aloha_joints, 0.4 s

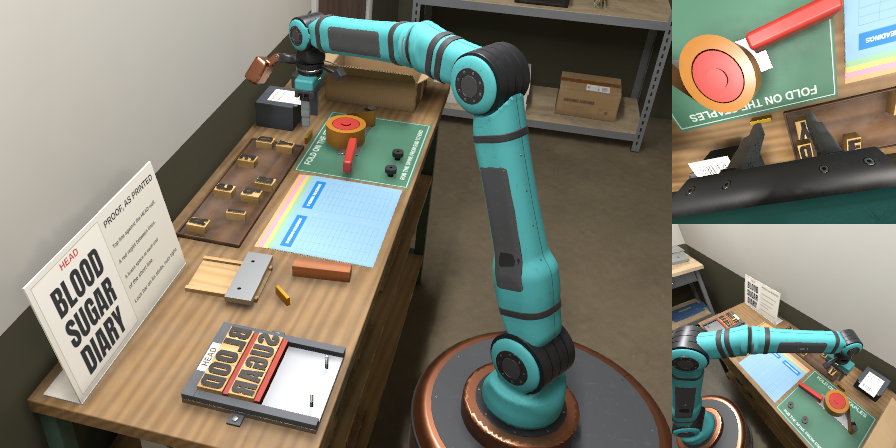R joints 58 17 85 0 78 -34, 469 -647 102, 0 1 -100, 41 91 0, 58. Camera 662 1046 942, -13 -81 -57, -99 14 2
[1.009, 0.295, 1.480, 0.004, 1.368, -0.590, 0.53]

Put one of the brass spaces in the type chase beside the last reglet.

[1.053, 0.380, 1.450, -0.003, 1.310, -0.626, 0.53]
